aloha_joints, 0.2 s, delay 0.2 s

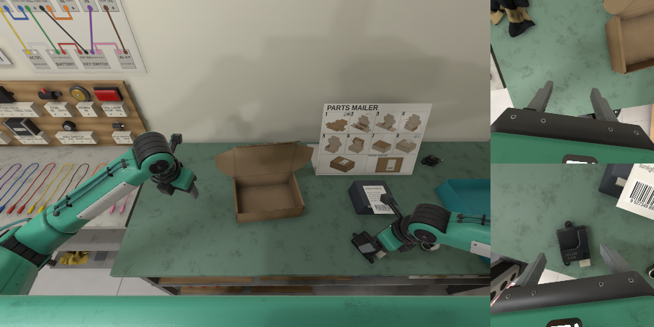R joints 52 85 -94 124 57 -49 21, 368 -414 68, 15 9 -98, 48 -88 0, 95. L joints 36 40 -45 127 52 -107 42, 470 185 201, 16 -6 -99, -32 -95 0, 67. Torso joints 712. Base. Head 0 50. Camera 130 -1 738, 64 0 -77, 0 -100 0
[0.623, 0.695, -0.777, 2.212, 0.901, -1.870, 0.738, 0.61, 0.908, 1.484, -1.642, 2.160, 0.990, -0.852, 0.364, 0.87, 0.712, 0.000, 0.000, 0.000, 0.001, 0.873]

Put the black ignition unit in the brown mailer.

[0.622, 0.695, -0.777, 2.212, 0.900, -1.869, 0.737, 0.61, 0.906, 1.410, -1.740, 2.067, 0.906, -0.766, 0.418, 0.87, 0.712, 0.000, 0.000, 0.000, 0.001, 0.873]
